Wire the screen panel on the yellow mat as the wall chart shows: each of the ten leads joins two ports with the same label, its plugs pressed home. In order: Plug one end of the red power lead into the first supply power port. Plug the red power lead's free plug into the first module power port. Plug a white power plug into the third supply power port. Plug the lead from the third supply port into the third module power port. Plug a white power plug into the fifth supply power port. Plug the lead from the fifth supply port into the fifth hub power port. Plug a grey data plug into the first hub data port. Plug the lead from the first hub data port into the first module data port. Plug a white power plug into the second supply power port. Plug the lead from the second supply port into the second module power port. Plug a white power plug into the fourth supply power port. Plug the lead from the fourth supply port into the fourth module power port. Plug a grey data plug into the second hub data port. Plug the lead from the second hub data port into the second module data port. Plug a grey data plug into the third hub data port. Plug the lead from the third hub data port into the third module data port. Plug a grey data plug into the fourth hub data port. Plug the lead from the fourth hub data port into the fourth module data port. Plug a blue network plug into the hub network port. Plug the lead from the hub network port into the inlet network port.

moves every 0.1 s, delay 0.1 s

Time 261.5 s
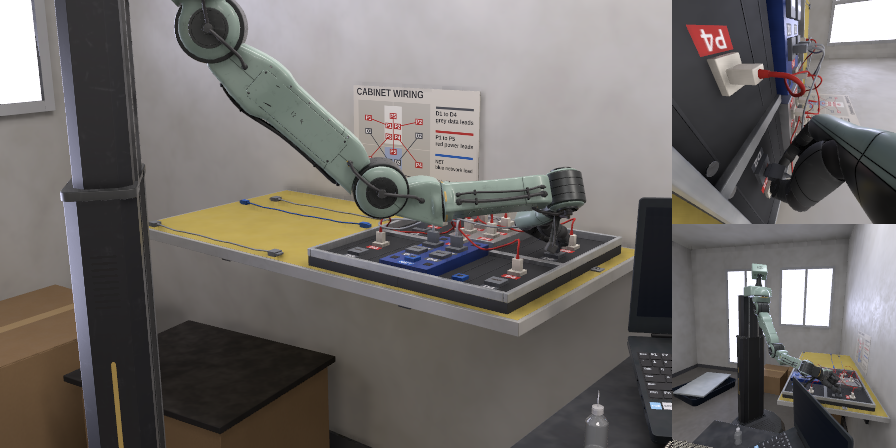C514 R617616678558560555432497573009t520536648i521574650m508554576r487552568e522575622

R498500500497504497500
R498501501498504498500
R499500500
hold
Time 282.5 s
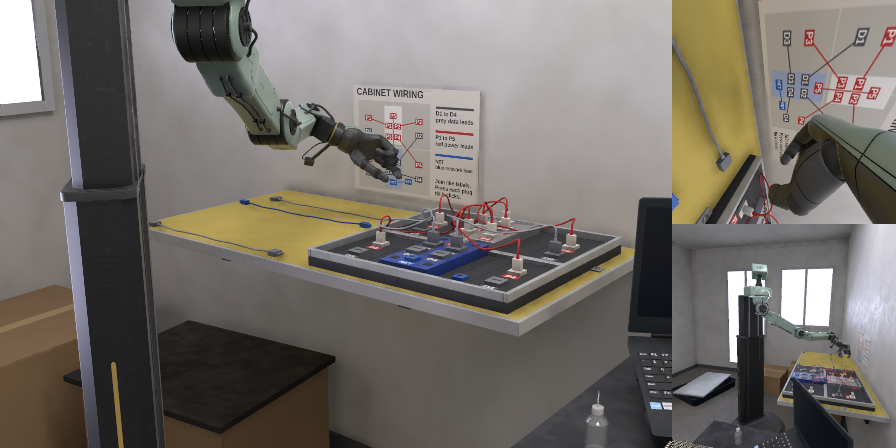C514 R535601782562557445566500575019t519529648i520583650m508552590r487549580e466555705

R501500500
hold
hold
R500501500
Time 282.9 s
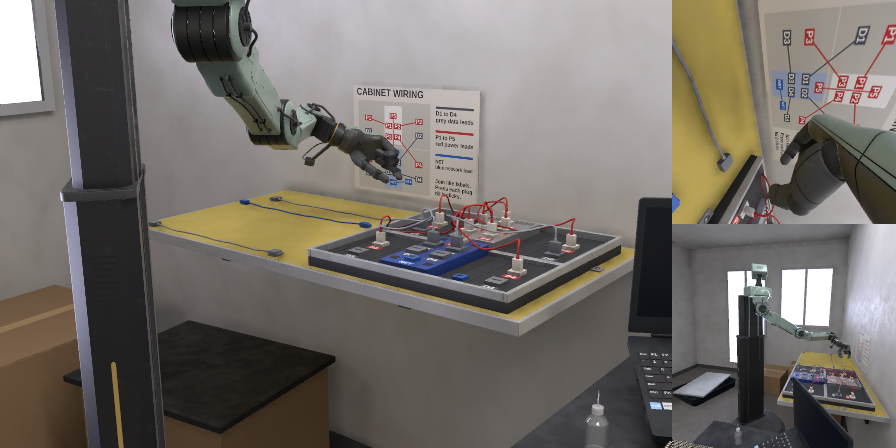C514 R536601782561557446566500575019t519529648i520583650m508552590r487549580e466555705

R500507500e500506501
R500514500e500515501
R500522500e500520500
R500526500e500519501
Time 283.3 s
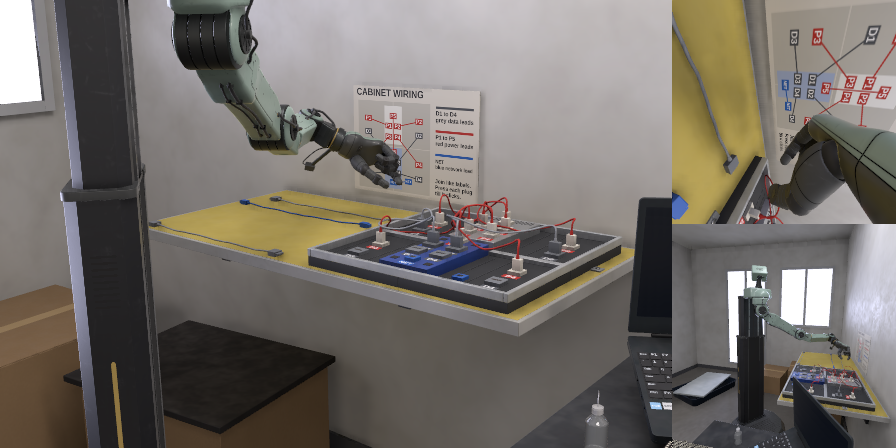C514 R536604782561557446567500575019t519529648i520583650m508552590r487549580e466558705

R500523500e500518501
R500519500e500519500
R500517499500500500500e500520500
R500517499e500520500
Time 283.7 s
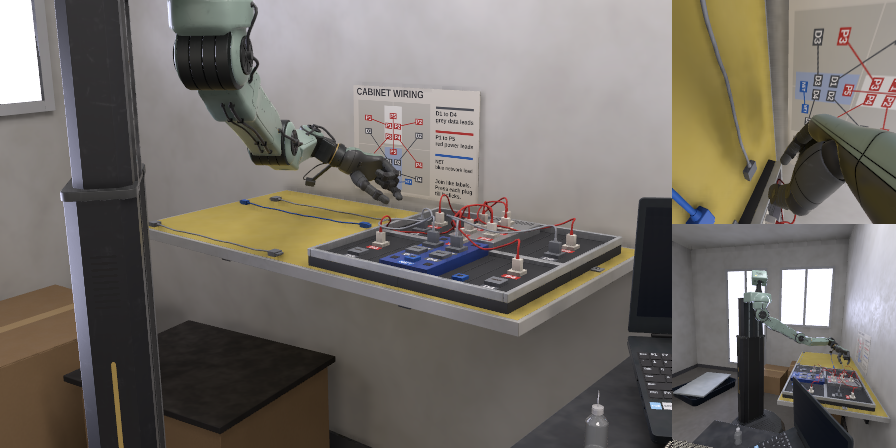C514 R536616782561557446566500575019t519529648i520583650m508552590r487549580e466566705

R500516500e500520500
R500510500e500518500
hold
hold
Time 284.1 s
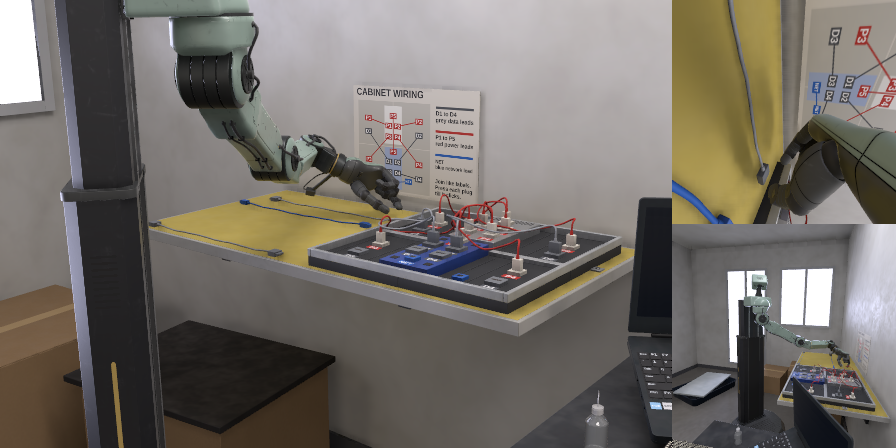C514 R536621782561557445567500575019t519529648i520583650m508552590r487549580e466575705

hold
hold
hold
R503502497
R506505494
